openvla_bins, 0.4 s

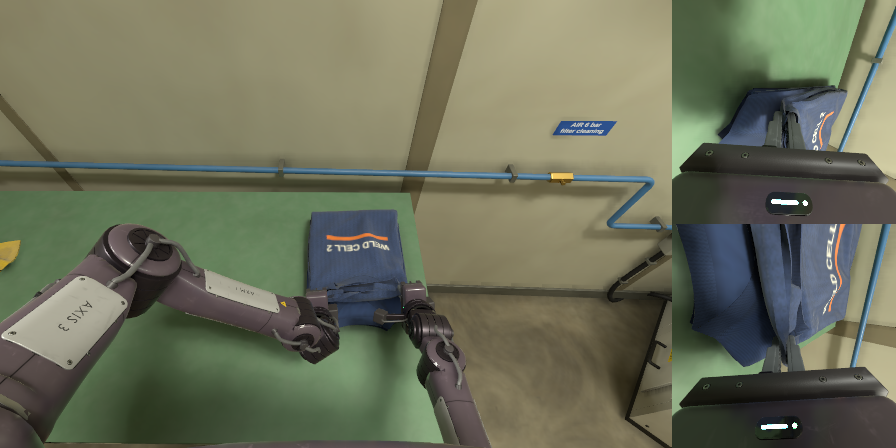R 172 174 849, -6 -18 98, -6 -98 -18, 8. L -46 189 838, -6 -17 98, -5 -98 -18, 6. Base. Head 0 52. Camera 1644, 0 -61 -79

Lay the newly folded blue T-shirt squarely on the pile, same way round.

128 141 121 128 129 130 10 129 140 122 128 128 130 9 128 128 128 128 128
